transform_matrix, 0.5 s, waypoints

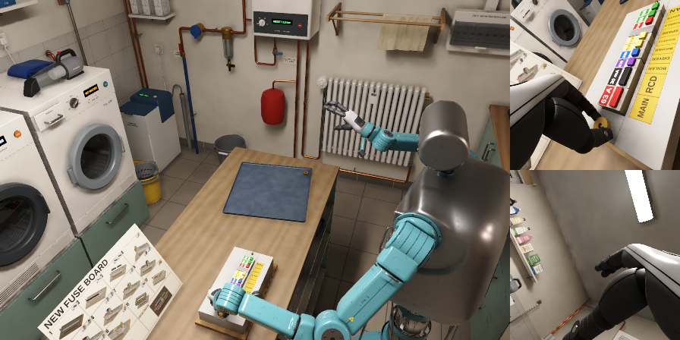R 528 -257 1295, 97 -11 -22, 25 32 91, 96, tips 15 -12 123, 21 106 124, 4 106 125. L 489 505 936, 0 0 -100, -96 29 0, 7, tips 19 -32 124, 15 -63 125, 6 -45 63. Base. Camera -60 998 2014, 50 -64 -58, -80 -60 -3
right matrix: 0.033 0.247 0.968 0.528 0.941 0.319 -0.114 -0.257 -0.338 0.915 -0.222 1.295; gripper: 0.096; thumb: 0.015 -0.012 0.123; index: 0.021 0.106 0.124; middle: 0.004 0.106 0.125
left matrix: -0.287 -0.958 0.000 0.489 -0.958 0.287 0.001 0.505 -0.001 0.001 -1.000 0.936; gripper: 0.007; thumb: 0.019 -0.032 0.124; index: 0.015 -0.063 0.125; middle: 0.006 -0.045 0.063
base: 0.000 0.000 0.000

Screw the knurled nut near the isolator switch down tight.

right matrix: 0.033 0.247 0.968 0.529 0.941 0.319 -0.114 -0.257 -0.337 0.915 -0.222 1.294
left matrix: -0.300 -0.954 -0.001 0.489 -0.954 0.300 0.000 0.505 0.000 0.001 -1.000 0.936; thumb: 0.019 -0.030 0.124; index: 0.015 -0.064 0.125
base: 0.000 0.000 -0.001
